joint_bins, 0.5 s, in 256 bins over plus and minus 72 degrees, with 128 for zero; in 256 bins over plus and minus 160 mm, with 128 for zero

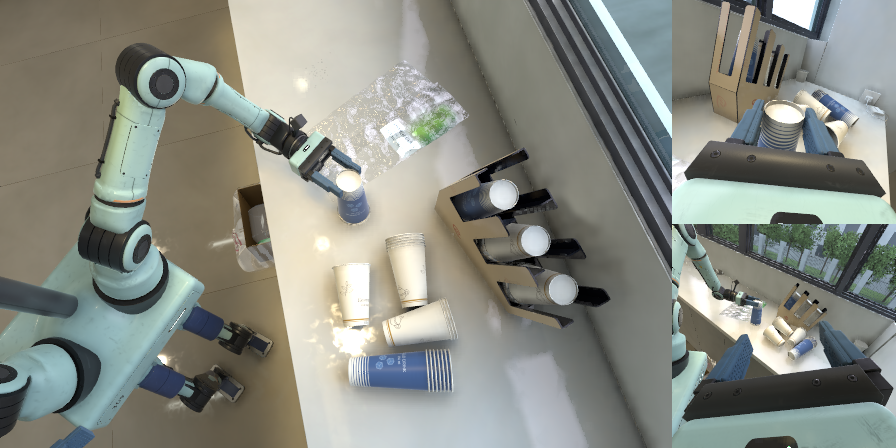R joints -8 -17 -13 129 65 69 38, 265 -70 396, 23 96 -16, 89 -14 43, 94. L joints 104 29 33 114 87 74 20, 262 536 163, 99 -10 -4, -10 -99 0, 54. Torso joints 321. Camera 545 213 1009, -27 25 -93, 84 53 -10

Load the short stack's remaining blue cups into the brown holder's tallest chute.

128 128 128 128 128 128 128 255 134 117 132 130 129 131 137 137 128
